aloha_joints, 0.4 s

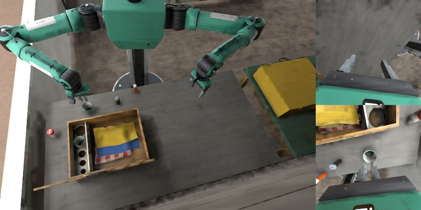R joints 94 67 -101 125 88 -84 48, 460 -313 159, 0 0 -100, 16 -99 0, 15. L joints 112 68 -107 123 99 -89 -7, 465 326 245, -1 0 -100, -87 -49 1, 80. Torso joints 642. Base. Camera 990 27 1092, -45 8 -89, 7 100 6
[1.960, 1.184, -1.867, 2.146, 1.731, -1.550, -0.115, 0.72, 1.648, 1.173, -1.758, 2.176, 1.528, -1.462, 0.837, 0.14, 0.642, 0.000, 0.000, 0.000]

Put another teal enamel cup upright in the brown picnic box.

[1.960, 1.184, -1.867, 2.146, 1.731, -1.550, -0.114, 0.72, 1.604, 1.171, -1.774, 2.161, 1.486, -1.425, 0.829, 0.14, 0.641, 0.000, 0.000, 0.000]
